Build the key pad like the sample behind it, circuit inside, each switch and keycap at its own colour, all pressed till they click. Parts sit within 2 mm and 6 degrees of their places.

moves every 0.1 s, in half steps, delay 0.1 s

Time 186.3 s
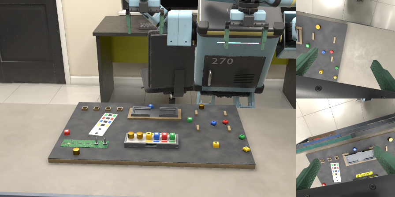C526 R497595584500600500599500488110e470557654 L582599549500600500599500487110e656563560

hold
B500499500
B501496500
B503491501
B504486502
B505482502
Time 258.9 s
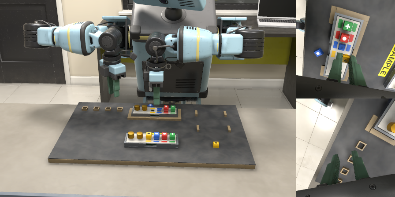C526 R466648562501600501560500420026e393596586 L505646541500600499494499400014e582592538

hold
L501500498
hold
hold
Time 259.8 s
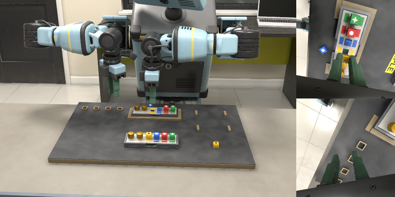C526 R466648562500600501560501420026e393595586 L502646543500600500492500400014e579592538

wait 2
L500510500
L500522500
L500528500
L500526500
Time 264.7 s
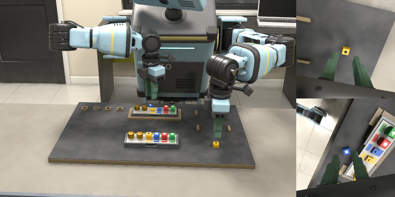C526 R501650559500600501560501420026e424589557 L551648489499600500489500401030e610599539

R501538498500498500500 L499536502e503512500
R500542500 L500542500e501514498
R500536500 L500536500e503514500
R500526500 L500528500
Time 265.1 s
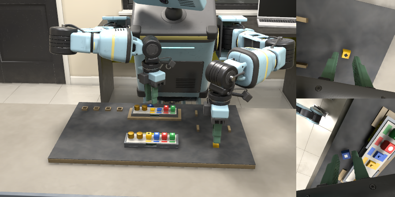C526 R501656559500600501560501420026e425593556 L551654489499600500489500401030e610601539

R500516500 L500516500
R500510500 L500510500
hold
hold
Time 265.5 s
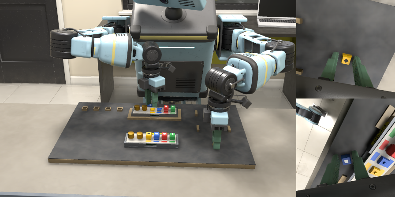C526 R501660559500600501561501420026e425595555 L551658489500600500489500401030e610603539

hold
R500500500500500500483 L500500500500500500479
hold
hold
hold
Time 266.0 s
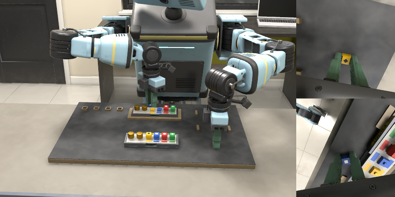C526 R501660559500600501561501420018e425595555 L551658489499600500489500401018e610603539

R500488500
R500470500
R501454496500506500500
R506446489500516500500
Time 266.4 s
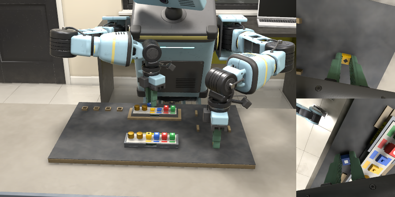C526 R501657559500600501561501420017e425593556 L551658489499600500489500401017e610603539

R514454476500532500500e513466503
R521476461500552500500e524476496
R527492450500566500500e529488490
R528500448500570500500e533490488
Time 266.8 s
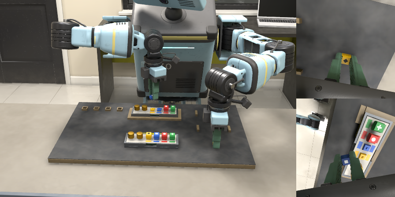C526 R504648554500600501539501408017e427587556 L551658489500600500489500401017e610604539

R524504457500560500500
R516504470498542499500
R508504483498522499500
R502502494500508500500
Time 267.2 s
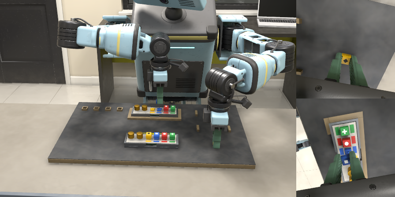C526 R509649544500600501496501400017e433586554 L551658489499600500489500401017e610604539

hold
hold
R501510498
R501518498500502500500
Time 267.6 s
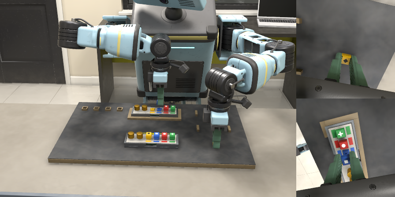C526 R510649543500600501492501400017e434586554 L551658489499600500489500401017e610604539

R500518500
R500516500
R500514500
R500512500
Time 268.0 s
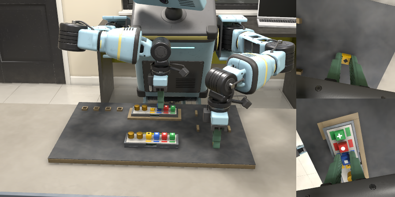C526 R510653543500600501491501400017e434588553 L551658489499600500489500401017e610604539

R500516500
R500520500
R500530500500500500500
R499540502
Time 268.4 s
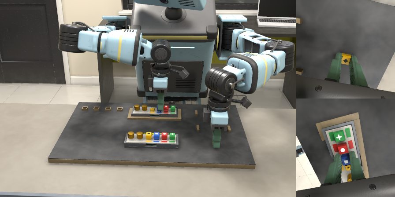C526 R510654543500600500491500400017e434589553 L551658489499600500489500401017e610604539

R500536500
hold
hold
R498514499
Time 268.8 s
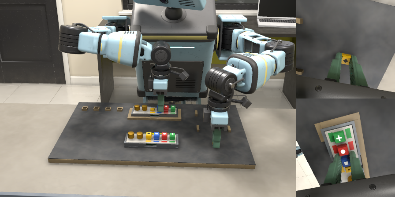C526 R510656543500600500491500400017e434590552 L551658489499600500489500401017e610604539

R498502499502500501510
R498500499500500500508
R500500500
hold
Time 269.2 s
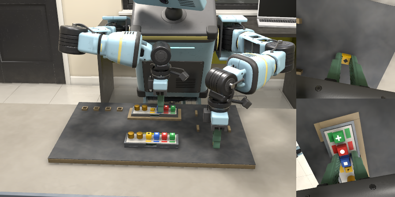C526 R510656543500600500491500400025e434590552 L551658489499600500489500401017e610604539

R500494500
R500476500e501480506
R500460500
R496470502
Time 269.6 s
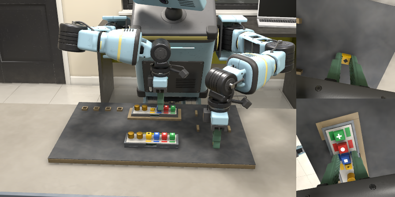C526 R510652543500600500491500400025e434588553 L551658489499600500489500401017e610604539

R492490501502500501475
R493502499
R498504499
R500508500
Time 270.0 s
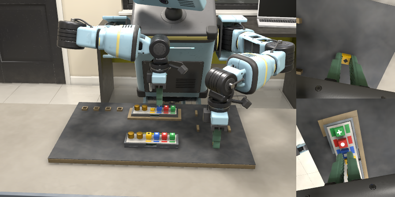C526 R509650543500600501491501400001e433587554 L551658489499600500489500401017e610604539

R500514500
R500518500
R500520500
R500524500
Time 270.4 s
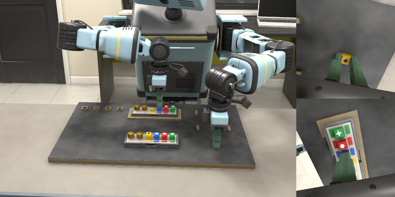C526 R509652543500600501491501400000e433588554 L551658489499600500489500401017e610604539

R500532500
R499534502
hold
hold
hold
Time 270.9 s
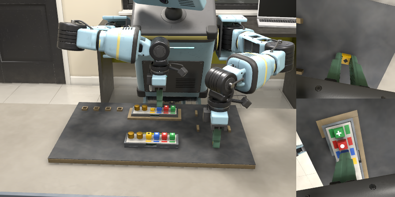C526 R509652543500600500491500400000e433588554 L551658489499600500489500401017e610604539

R484510500503500500540 L500480497
R464486500503500500540 L498458499
R433470498500500500540 L488444511
R412460499500500500540e421486547 L474444530
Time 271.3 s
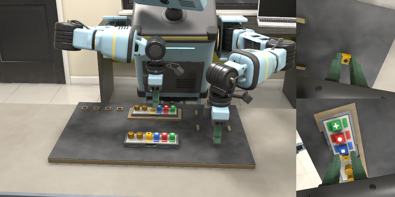C526 R504650543500600501491501400029e429588555 L551653489499600500489500401017e610602539

R397462498500500500540e414488560 L453460552
R393464497500500500540 L436480571
R389466498500500500540 L423494584
R390468497500500500530 L419496589502498501500
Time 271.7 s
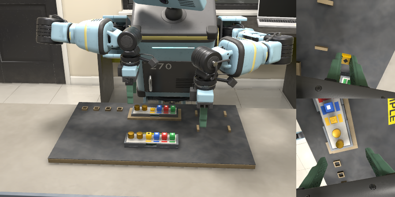C526 R481642543501600501491501400087e411586568 L540645502500600500489500401017e608597539

R390470497e434510573 L417498592e457480496
R390472497e442510574 L417500592e449476500
R394476498e454512568 L418500591500500500500
R404484498 L421504590
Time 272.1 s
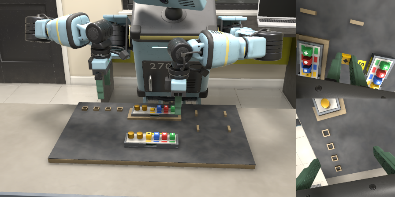C526 R457635542501600500491501400110e395589584 L521645522500600500490500400017e598594538

R430490498 L423504587
R457496499 L429506579502498501500
R481500498 L447510557
L467510535
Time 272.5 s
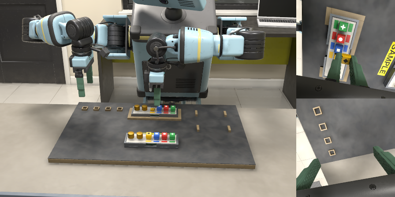C526 R443633541501600500491500400110e389593594 L505646540500600500491500400017e584593538

L485506516
hold
hold
hold
hold
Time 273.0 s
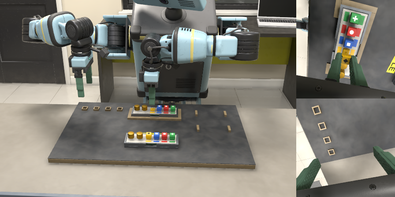C526 R443634541501600500491501400110e389593594 L502647543499600500491500400017e579593538

L503508500
L502516501
L500520500e500500500
L500518500e500500500
L500514500e496506499
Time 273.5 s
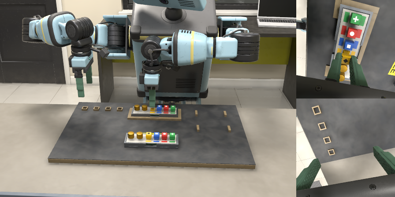C526 R443633541501600500491500400110e389593594 L502650543499600500491500400017e579594538

L500512500
L500514500
L500520500
L500526500
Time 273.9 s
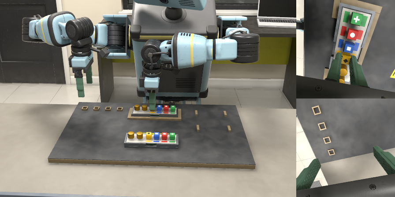C526 R443634541501600500491500400110e389592594 L502652543499600500491500400017e579595538

L500534500
L500536500
R497502498 L500534500501500498500
hold
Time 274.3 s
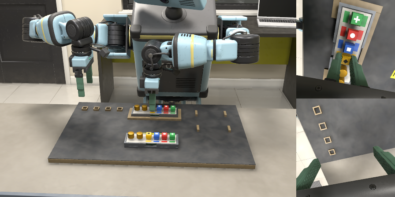C526 R444633542501600500491500400110e389592594 L502653543499600499491499400018e579596537

hold
L500518500
L500504500501500498513
L500500500
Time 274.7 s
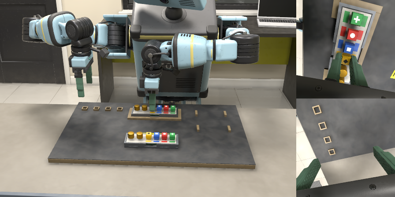C526 R443634541501600500491500400110e389593594 L502653543499600499491499400017e579596537

hold
hold
L499496502
L500480500
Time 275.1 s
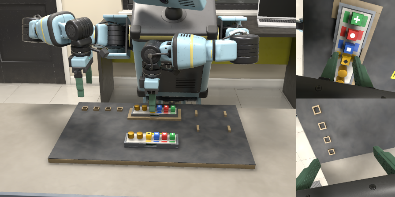C526 R443633541501600500491500400110e389592594 L502653543500600500491500400030e579596537

L502462501
L509454502
L516452505500500500540
L530434511500500500540e528462507
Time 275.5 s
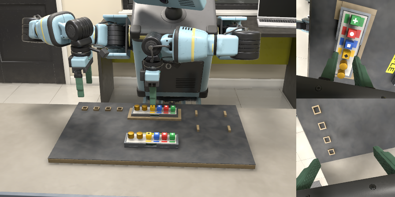C526 R443634541501600500491500400110e389592594 L503645544500600500491500400030e580593538

L540416514500500500540e537448511
L546410516500500500540
L546420516501500498540
L534448512501500498531
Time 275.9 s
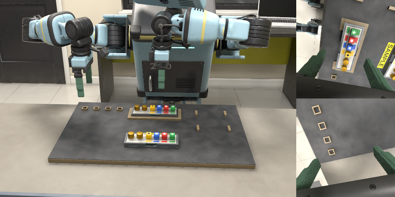C526 R443633541501600500491500400110e389593594 L512627547499600499491499400086e588583540

L519472508
L510490503
hold
L500500500
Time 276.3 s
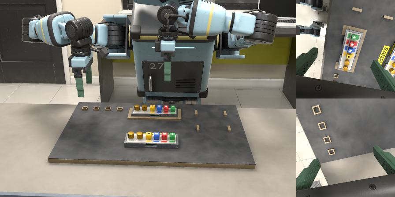C526 R443634541501600500491500400110e389593594 L516621548500600499491499400110e592580541

hold
hold
hold
hold
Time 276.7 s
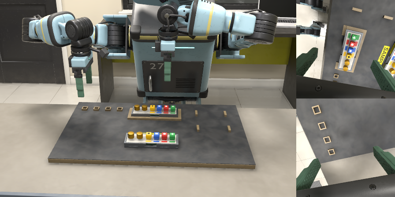C526 R443634541501600500491500400110e389593594 L516621549500600500491500400110e592580541

hold
hold
hold
hold
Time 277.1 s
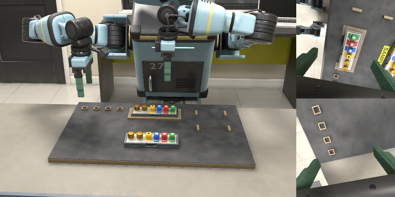C526 R443634541501600500491500400110e389593594 L516621548500600500491500400110e592580541

done
